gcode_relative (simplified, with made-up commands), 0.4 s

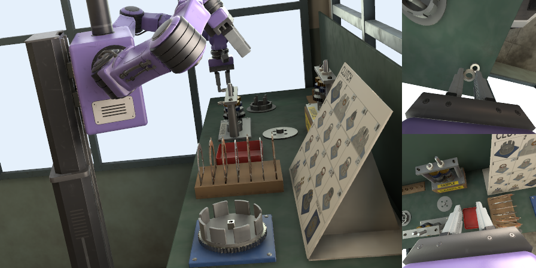R 403 -214 1125, 52 -14 -84, -26 -96 0, 34. L 461 417 884, 0 1 -100, -98 18 0, 26. Base. Camera 85 -1526 1341, 13 94 -30, 98 -17 -13

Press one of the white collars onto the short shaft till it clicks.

T2 G91 G1 X-10.9 Y-90.7 Z35.6 A-0.2 B0.2 C7.1 S0.4
